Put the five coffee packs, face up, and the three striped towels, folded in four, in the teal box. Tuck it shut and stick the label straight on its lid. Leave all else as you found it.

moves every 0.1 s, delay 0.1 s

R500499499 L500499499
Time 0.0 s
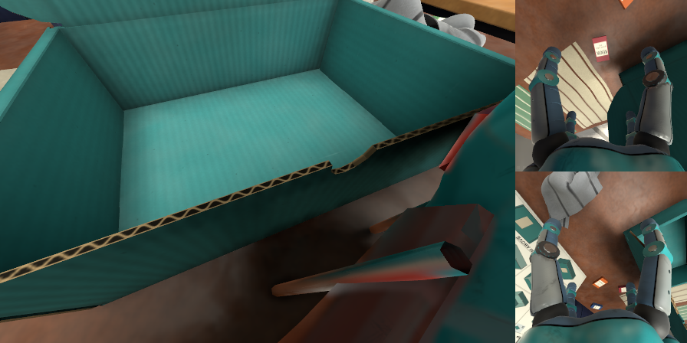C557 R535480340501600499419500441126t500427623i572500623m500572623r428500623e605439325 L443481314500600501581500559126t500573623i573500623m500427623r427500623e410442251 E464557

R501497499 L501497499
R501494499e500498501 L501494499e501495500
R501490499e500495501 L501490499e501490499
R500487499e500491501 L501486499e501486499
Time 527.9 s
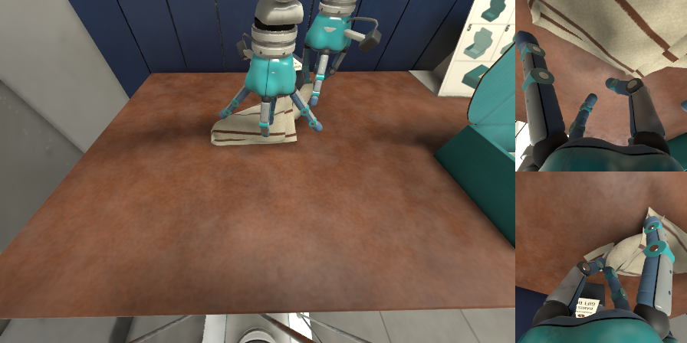C552 R535552350499600500402499520000t500500623i576500622m500508626r425500622e578496292 L507556320500600500523500597022t500518623i593500611m500482624r405500610e441487295 E500552

R501498503501491499500 L505502500
R501498502500494500500 L503501500
R500499500500496500500
R500499499
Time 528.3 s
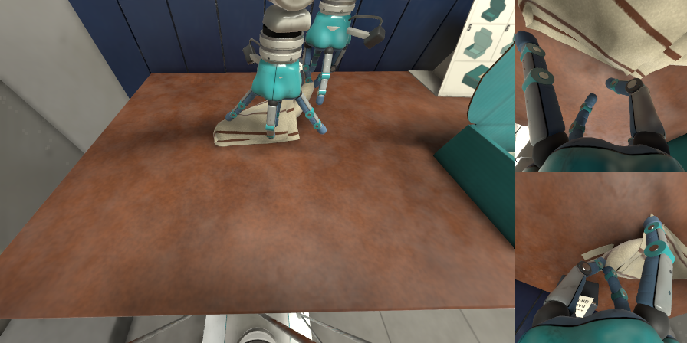C552 R536552352500600501400500507000t500500623i576500622m500508626r425500622e577495292 L509557320500600500523500597022t500518623i593500611m500482624r405500610e443488295 E500552

R500498499500500500500
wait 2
R500499499
R500497499 L499497499500501500500t500508500m500492500
R499495499 L496496498500504499500t500516500m500484500
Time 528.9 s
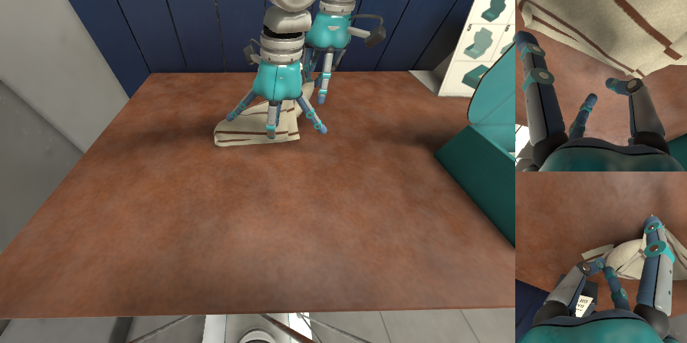C552 R536552352500600501400500507000t500500623i576500622m500508626r425500622e577495292 L509557320500600500524500597023t500518623i593500611m500482624r405500610e443488295 E500552

R498491498501499500500 L493493496501508498500t500522500m500477500
R497488498502499501500 L491491494502510498500
R497485498502499501500 L489490493502513498500
R497483497502498501500 L487488493502516498500
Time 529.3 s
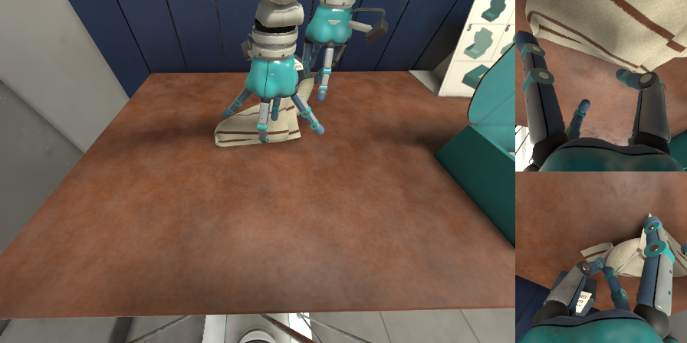C552 R535548352499600502400499506000t500500623i576500622m500508626r425500622e579494292 L506554318502600502536497593066t500540624i593500611m500461624r405500610e436486296 E500552

R495480496502498501500 L486487492502517498500
R495479496503498500500 L486487492502516497500
R495479496503498500500 L486488492503516497500
R495478496503498501500 L486488492503517497500
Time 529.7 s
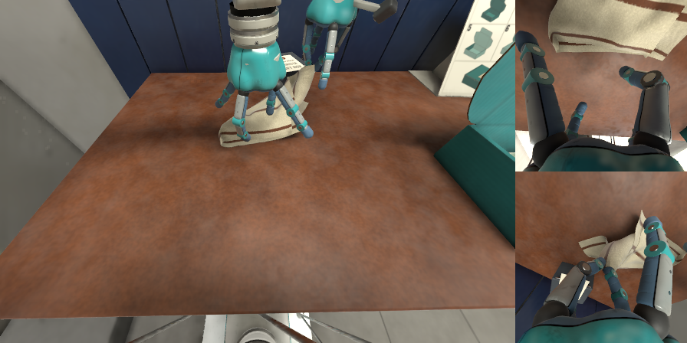C552 R533540351498600506400498503000t500500623i576500622m500508626r425500622e581492293 L500549315507600504558492581070t500542624i593500611m500458624r405500610e425482297 E500552

R494477495504497501500 L486487493503517496500
R494476495505497501500 L485487493503516496500
R494475494505497501500 L485488493504516496500
R494474494504497501500 L486488493505516496500
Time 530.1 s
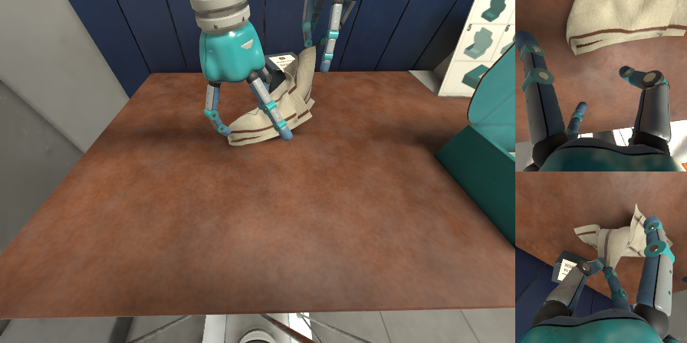C552 R530530350496599513400496499000t500500623i576500622m500508626r425500622e584489293 L494544313514599507576485563070t500542624i593500611m500458624r405500610e414479296 E500552

R494474494505497501500 L486488493505516496500
R493474493506497501500 L486489494506515495500
R493475492506497501500 L486490494507514495500
R493475492506496501500 L487490494508514495500
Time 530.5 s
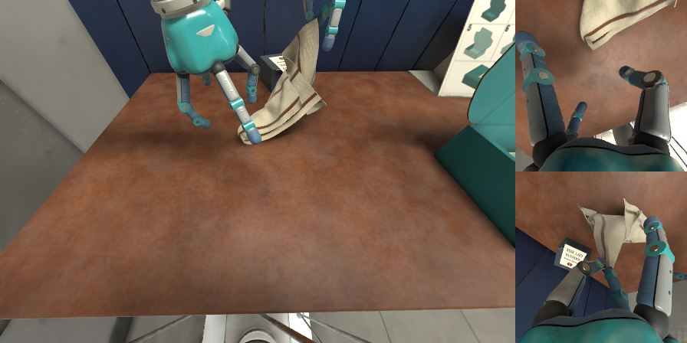C552 R527519347494598521400495494000t500500623i576500622m500508626r425500622e586486294 L488540310523597512587474542070t500542624i593500611m500458624r405500610e403477293 E500552

R494475492506496501500e505489502 L488491494508515495500
R494474492507497501500 L488491495508514496500
R493474491507497501500 L488491495509514496500
R493474491507496501500 L489491495510514496500
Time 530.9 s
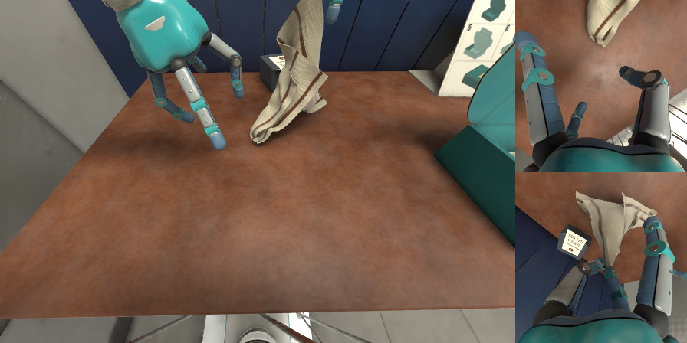C552 R524509345491595530401495488000t500500623i576500622m500508626r425500622e588482295 L483536308533593518592464518070t500542624i593500611m500458624r405500610e393475289 E500552

R494473491507496501500 L489491496510513496500
R494473491507497501500 L490491496510513497500
R494472491508497501500 L491491497510514497500
R494471491508497501500e503481502 L492492498510514498500
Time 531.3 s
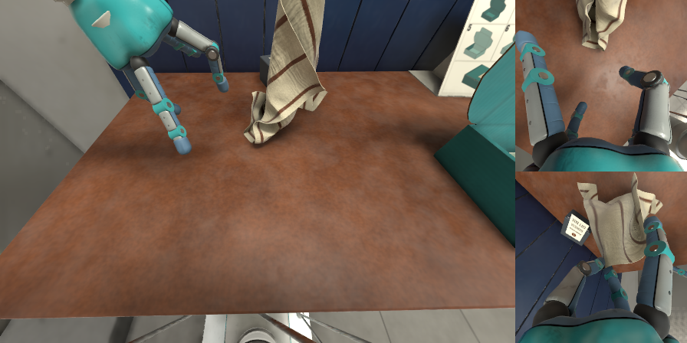C552 R521497342488591540402495482000t500500623i576500622m500508626r425500622e588477295 L478532307542587524591458492070t500542624i593500611m500458624r405500610e384473283 E500552

R494470491508497500500e504475502 L493492498511513499500
R495470491508497500500e504480501 L494492498511512499500
R495470491507498501500 L495492499511512499500
R495471491507498501500 L495492499512512499500
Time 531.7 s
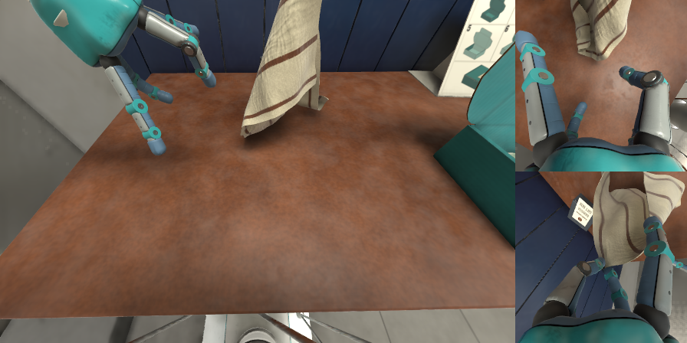C552 R519484339486585551403497478000t500500623i576500622m500508626r425500622e590468296 L475529307549582529586460467070t500542624i593500611m500458624r405500610e378471279 E500552

R496471491507498501500 L495492499513512499500
R496471491508498501500e505474499 L496492498513512499500
R496471491508498501500e505474498 L497493498513511498500
R497472492507498501500e500483499 L497493499513510498500
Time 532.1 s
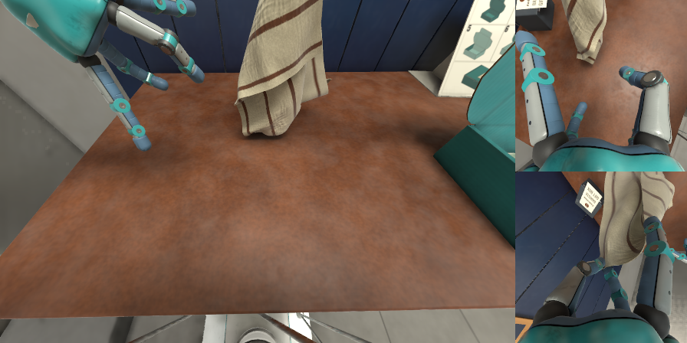C552 R517472336483578560403498475000t500500623i576500622m500508626r425500622e591460296 L474527307557575535577467445070t500542624i593500611m500458624r405500610e373470274 E500552

R497475493506499501500e500487499 L497494500512510498500
R498477494506499501500e499488499 L498495500511509499500
R498482494505499500500 L499496499509506499500
R499486495503499500500 L500496499507504499500
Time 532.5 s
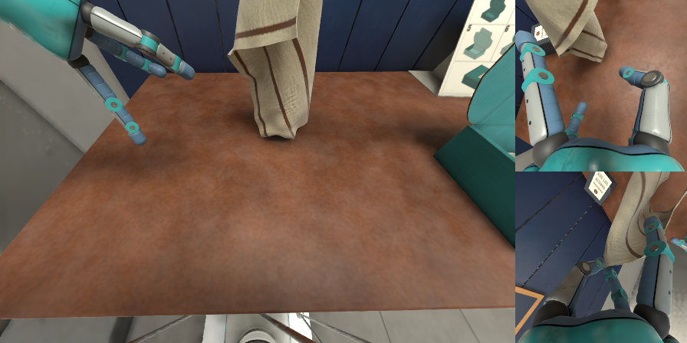C552 R515461333481572567404499473000t500500623i576500622m500508626r425500622e590454295 L473524307563567539567477430070t500542624i593500611m500458624r405500610e370470271 E500552

R499491497502500501500 L500497499504503500500
hold
R500498499
hold
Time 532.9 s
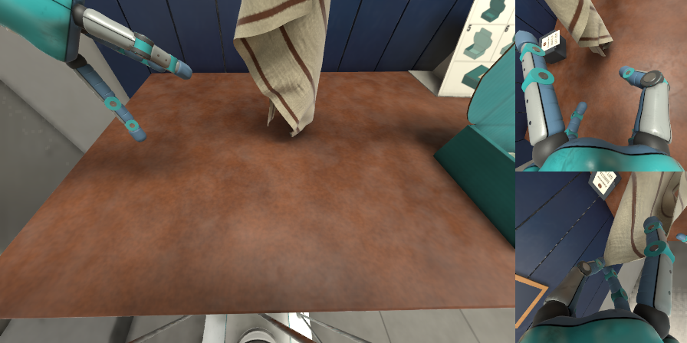C552 R515458332480570568404499473000t500500623i576500622m500508626r425500622e590453295 L473523307565565540565480426070t500542624i593500611m500458624r405500610e370470270 E500552

hold
E500491
E500468
E500439
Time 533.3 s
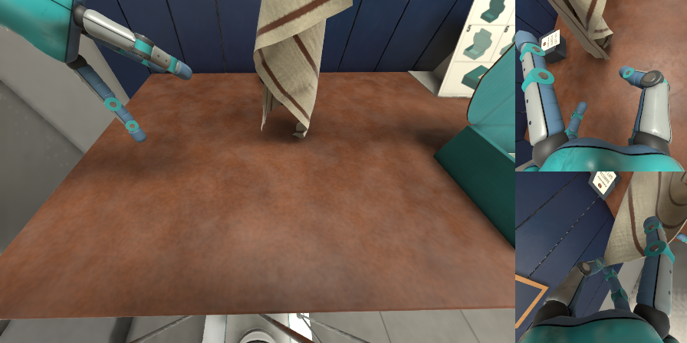C551 R515459332480570568404499473000t500500623i576500622m500508626r425500622e590453295 L473524306565565540565480427070t500542624i593500611m500458624r405500610e370470270 E500551

E500418
E500418
E500440
hold
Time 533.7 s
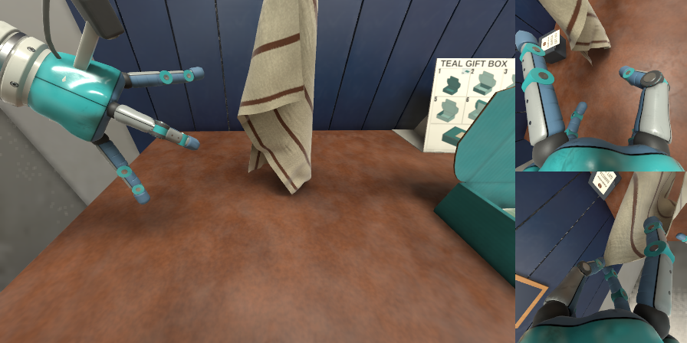C533 R515466329480570568404499473000t500500623i576500622m500508626r425500622e590461292 L473531304565565540565480427070t500542624i593500611m500458624r405500610e370478267 E500532

hold
hold
hold
hold
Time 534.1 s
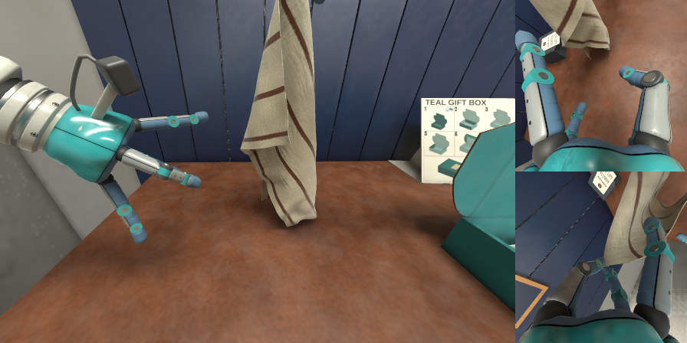C528 R515468329480570568404499473000t500500623i576500622m500508626r425500622e590463292 L473533304565565540565480427070t500542624i593500611m500458624r405500610e370480267 E500528

hold
hold
hold
hold
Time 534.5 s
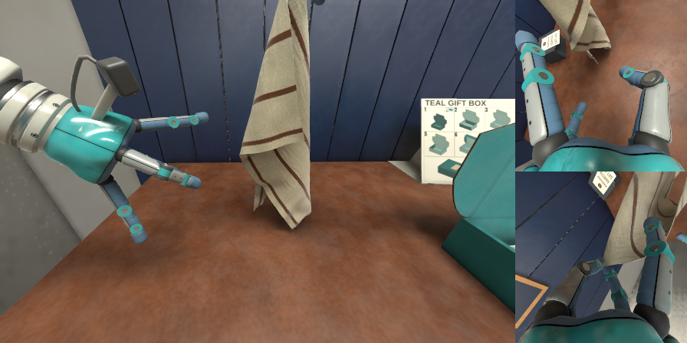C528 R515468329480570568404499473000t500500623i576500622m500508626r425500622e590463292 L473533304565565540565480427070t500542624i593500611m500458624r405500610e370480267 E500528

hold
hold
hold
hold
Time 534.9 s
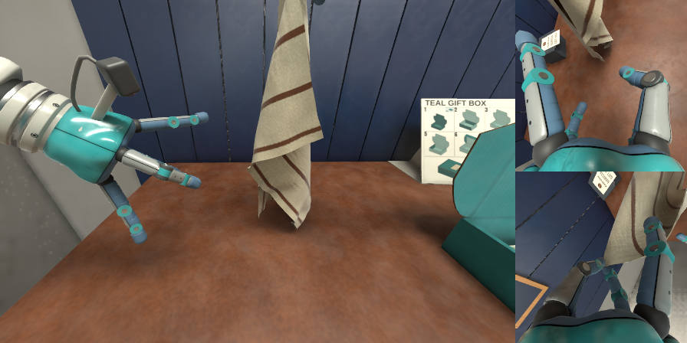C528 R515468329480570568404499473000t500500623i576500622m500508626r425500622e590463292 L473533304565565540565480427070t500542624i593500611m500458624r405500610e370480267 E500528

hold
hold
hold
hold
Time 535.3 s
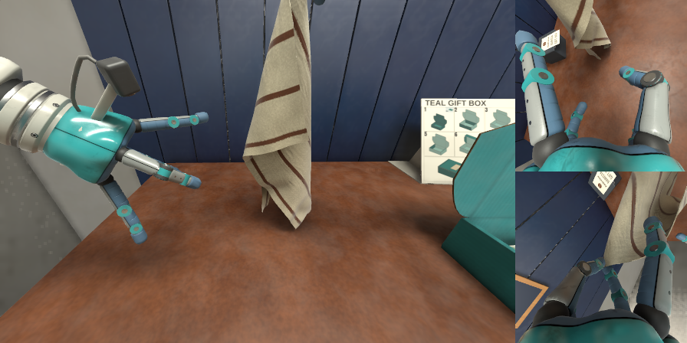C528 R515468329480570568404499473000t500500623i576500622m500508626r425500622e590463292 L473533304565565540565480427070t500542624i593500611m500458624r405500610e370480267 E500528

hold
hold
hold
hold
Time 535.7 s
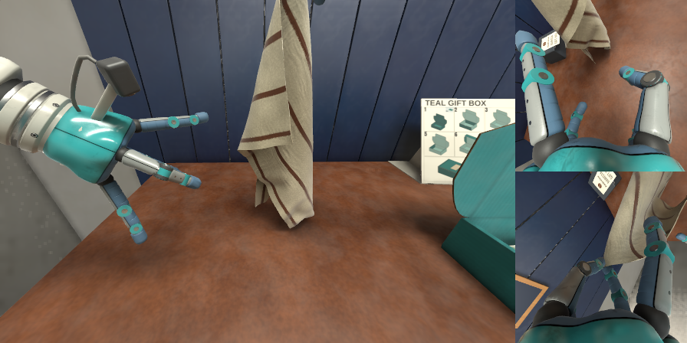C528 R515468329480570568404499473000t500500623i576500622m500508626r425500622e590463292 L473533304565565540565480427070t500542624i593500611m500458624r405500610e370480267 E500528

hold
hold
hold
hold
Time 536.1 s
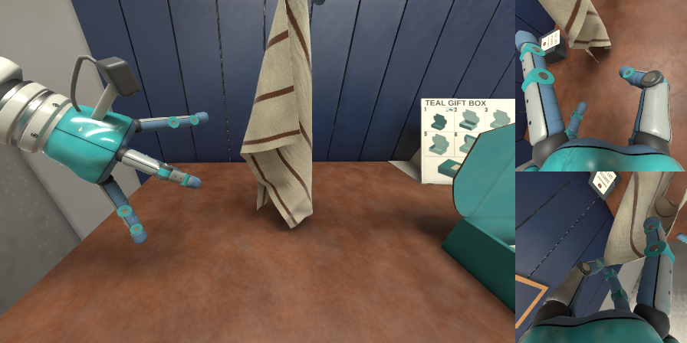C528 R515468329480570568404499473000t500500623i576500622m500508626r425500622e590463292 L473533304565565540565480427070t500542624i593500611m500458624r405500610e370480267 E500528

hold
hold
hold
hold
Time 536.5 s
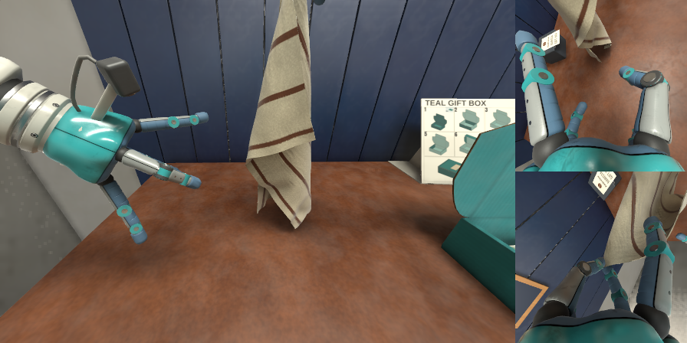C528 R515468329480570568404499473000t500500623i576500622m500508626r425500622e590463292 L473533304565565540565480427070t500542624i593500611m500458624r405500610e370480267 E500528

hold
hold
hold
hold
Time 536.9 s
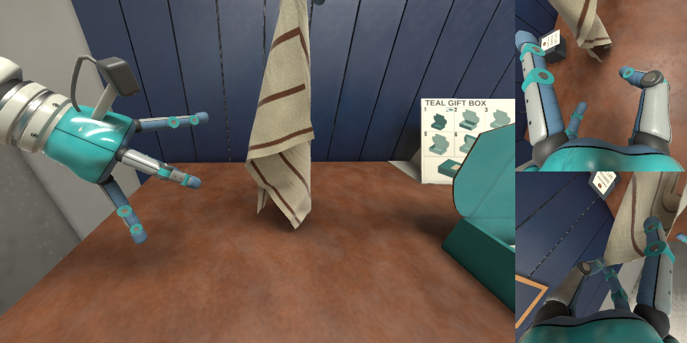C528 R515468329480570568404499473000t500500623i576500622m500508626r425500622e590463292 L473533304565565540565480427070t500542624i593500611m500458624r405500610e370480267 E500528

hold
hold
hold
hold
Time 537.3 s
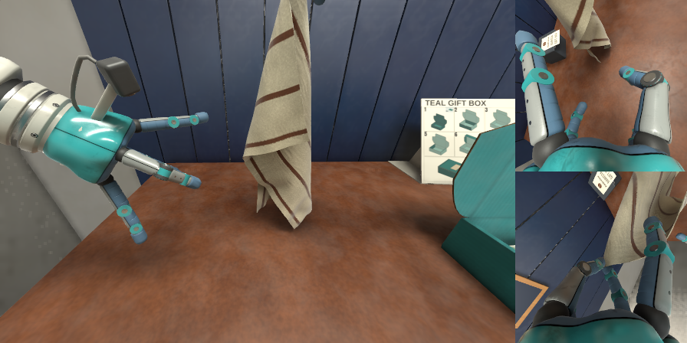C528 R515468329480570568404499473000t500500623i576500622m500508626r425500622e590463292 L473533304565565540565480427070t500542624i593500611m500458624r405500610e370480267 E500528

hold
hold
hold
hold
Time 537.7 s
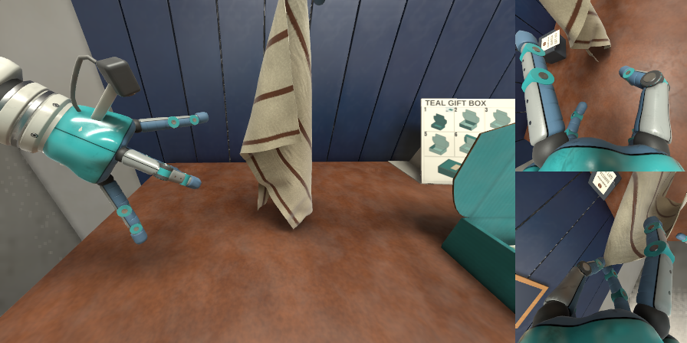C528 R515468329480570568404499473000t500500623i576500622m500508626r425500622e590463292 L473533304565565540565480427070t500542624i593500611m500458624r405500610e370480267 E500528

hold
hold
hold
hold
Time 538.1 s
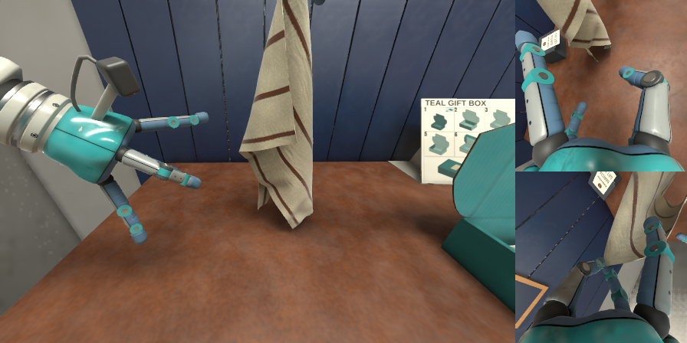C528 R515468329480570568404499473000t500500623i576500622m500508626r425500622e590463292 L473533304565565540565480427070t500542624i593500611m500458624r405500610e370480267 E500528

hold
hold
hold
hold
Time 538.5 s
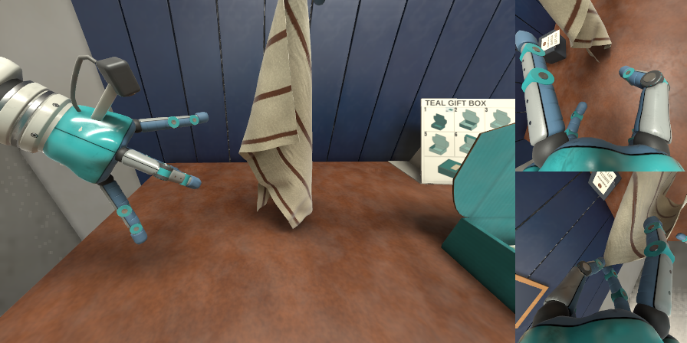C528 R515468329480570568404499473000t500500623i576500622m500508626r425500622e590463292 L473533304565565540565480427070t500542624i593500611m500458624r405500610e370480267 E500528

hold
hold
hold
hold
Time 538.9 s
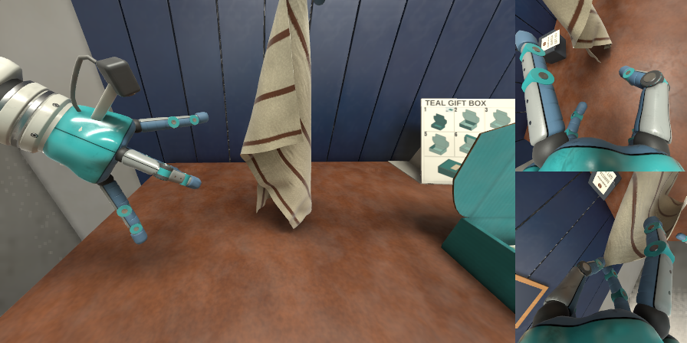C528 R515468329480570568404499473000t500500623i576500622m500508626r425500622e590463292 L473533304565565540565480427070t500542624i593500611m500458624r405500610e370480267 E500528

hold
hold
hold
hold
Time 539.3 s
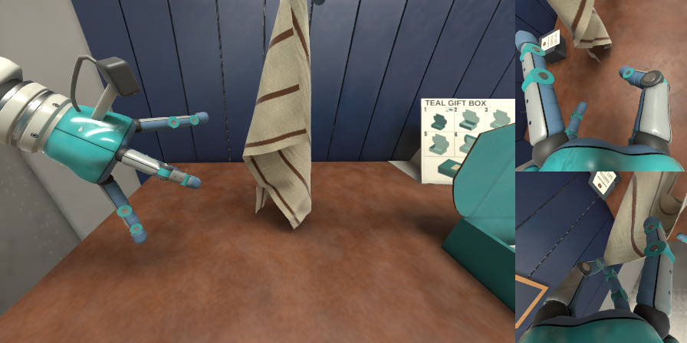C528 R515468329480570568404499473000t500500623i576500622m500508626r425500622e590463292 L473533304565565540565480427070t500542624i593500611m500458624r405500610e370480267 E500528

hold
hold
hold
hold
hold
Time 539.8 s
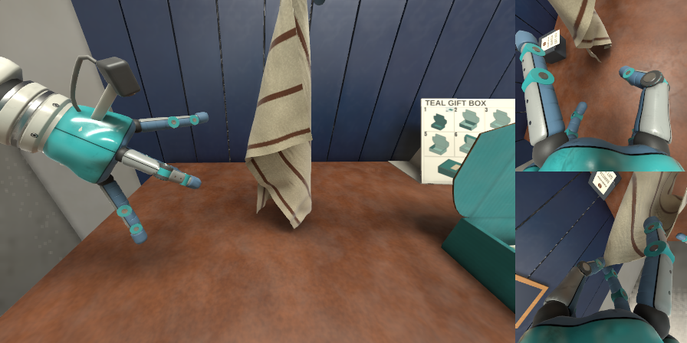C528 R515468329480570568404499473000t500500623i576500622m500508626r425500622e590463292 L473533304565565540565480427070t500542624i593500611m500458624r405500610e370480267 E500528

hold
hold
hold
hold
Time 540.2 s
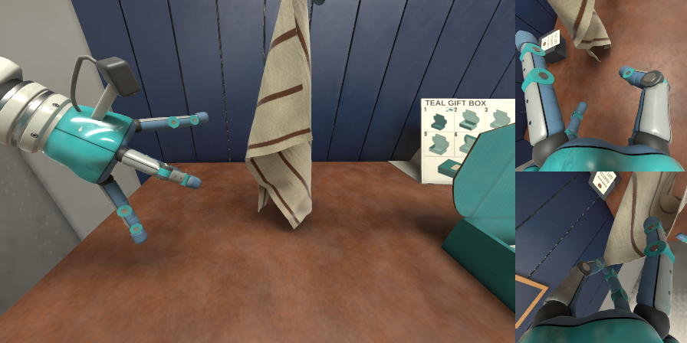C528 R515468329480570568404499473000t500500623i576500622m500508626r425500622e590463292 L473533304565565540565480427070t500542624i593500611m500458624r405500610e370480267 E500528

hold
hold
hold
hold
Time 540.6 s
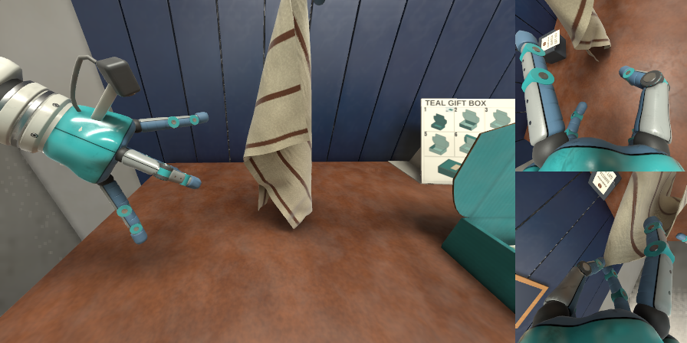C528 R515468329480570568404499473000t500500623i576500622m500508626r425500622e590463292 L473533304565565540565480427070t500542624i593500611m500458624r405500610e370480267 E500528

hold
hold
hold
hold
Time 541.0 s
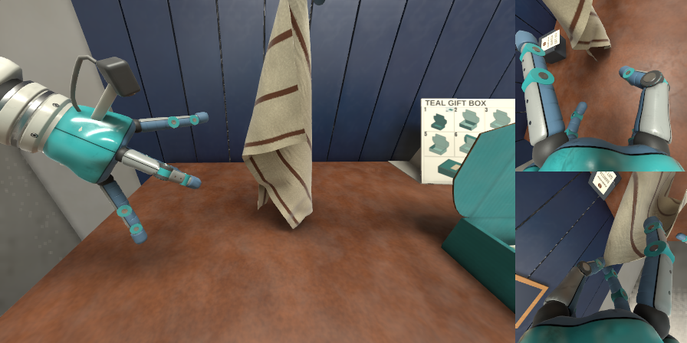C528 R515468329480570568404499473000t500500623i576500622m500508626r425500622e590463292 L473533304565565540565480427070t500542624i593500611m500458624r405500610e370480267 E500528

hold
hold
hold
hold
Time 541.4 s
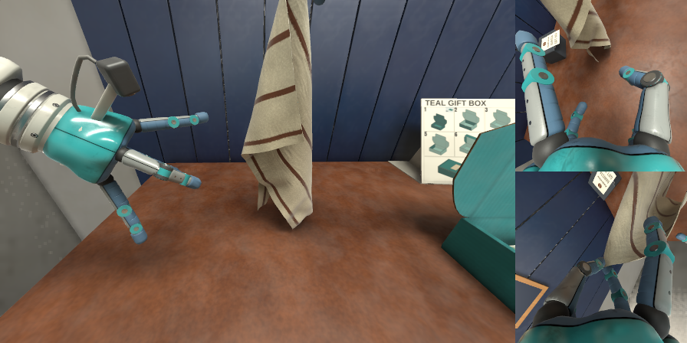C528 R515468329480570568404499473000t500500623i576500622m500508626r425500622e590463292 L473533304565565540565480427070t500542624i593500611m500458624r405500610e370480267 E500528

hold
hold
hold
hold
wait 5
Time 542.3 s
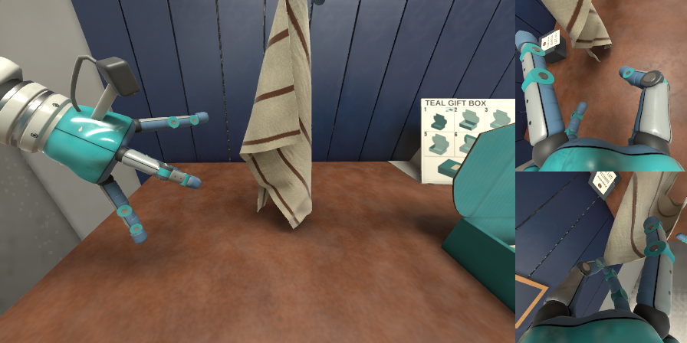C528 R515468329480570568404499473000t500500623i576500622m500508626r425500622e590463292 L473533304565565540565480427070t500542624i593500611m500458624r405500610e370480267 E500528

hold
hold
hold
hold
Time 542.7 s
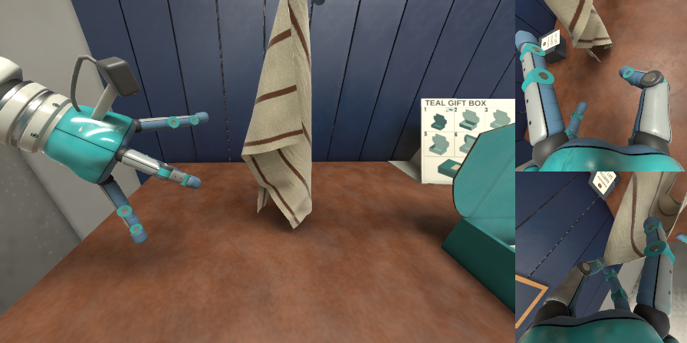C528 R515468329480570568404499473000t500500623i576500622m500508626r425500622e590463292 L473533304565565540565480427070t500542624i593500611m500458624r405500610e370480267 E500528

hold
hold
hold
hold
